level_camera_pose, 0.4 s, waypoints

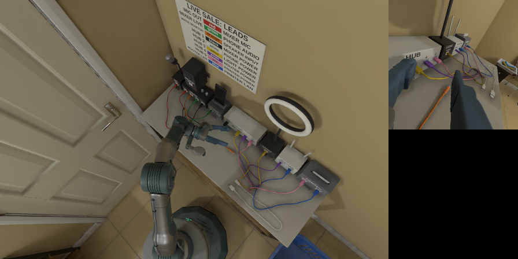R 4 1104 361, 90 30 -32, -31 -9 -95, 70. Base. Camera 2046, -13 92 37, 99 14 0
R501776340590530468469491405070 B500500500

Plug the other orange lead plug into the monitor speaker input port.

R508780330578532446447488416070 B500501500
